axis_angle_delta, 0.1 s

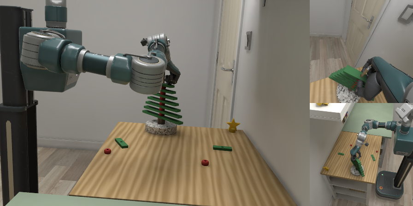R 437 224 199, -19 19 -96, 71 70 0, 12, tips 17 27 107, 18 65 108, 7 44 68, -10 42 60, -22 41 55. Base. Camera 470 -1115 409, -5 98 -21, 100 6 5

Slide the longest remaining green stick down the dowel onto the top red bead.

position: 0.0 0.0 0.0; gripper: 1.7; thumb: 0.0 -0.4 0.0; index: -0.1 0.5 0.0; middle: 0.0 0.0 0.0; ring: 0.0 0.0 0.1; little: 0.0 0.0 0.0
base: 0.0 0.0 0.0
